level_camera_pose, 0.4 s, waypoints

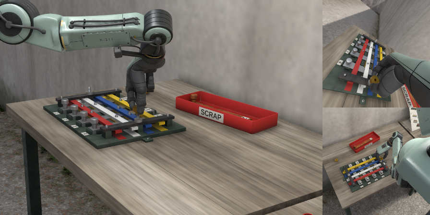R -57 424 1377, 0 100 0, -27 0 96, 22, tips 20 35 148, 31 76 150, 8 76 150, -13 51 67. Base. Camera 501, 0 30 95, 100 -1 0
R486606594500600500473500596022t500500500i500500500m500500500r500500500 B500500500

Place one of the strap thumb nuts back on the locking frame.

R485608595500600500473500596007t502524493i498487496m500489496
